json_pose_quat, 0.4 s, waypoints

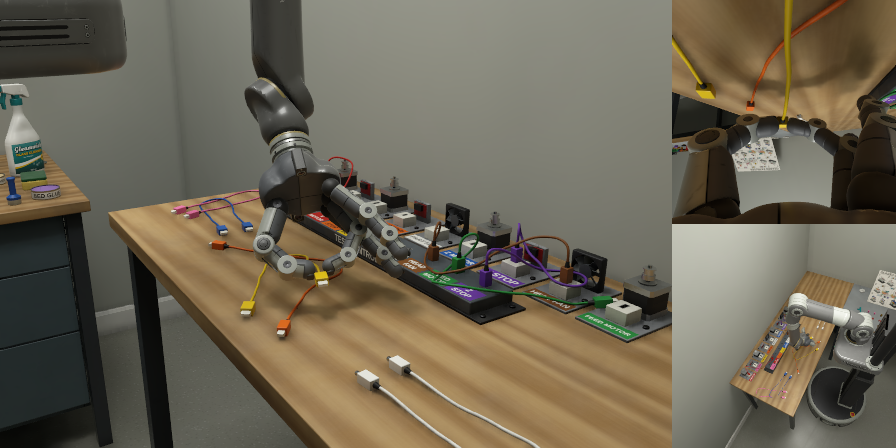R 369 -113 53, -23 -67 -70, 89 -43 13, 8, tips 0 -18 158, 30 102 173, 0 13 160, -30 101 173. Base. Camera -84 -749 378, 57 76 -31, 80 -60 -1
{"arm": {"position": [0.369, -0.113, 0.053], "rotation": [0.252, 0.794, 0.469, -0.292], "gripper": 0.008, "thumb": [0.000, -0.018, 0.158], "index": [0.030, 0.102, 0.173], "middle": [0.000, 0.013, 0.160], "ring": [-0.030, 0.101, 0.173]}, "base": [0.000, 0.000, 0.000]}

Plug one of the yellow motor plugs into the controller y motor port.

{"arm": {"position": [0.375, -0.106, 0.064], "rotation": [0.234, 0.766, 0.528, -0.281], "gripper": 0.000, "thumb": [0.000, -0.012, 0.155], "index": [0.030, 0.095, 0.176], "middle": [0.000, 0.004, 0.155], "ring": [-0.030, 0.095, 0.176]}}
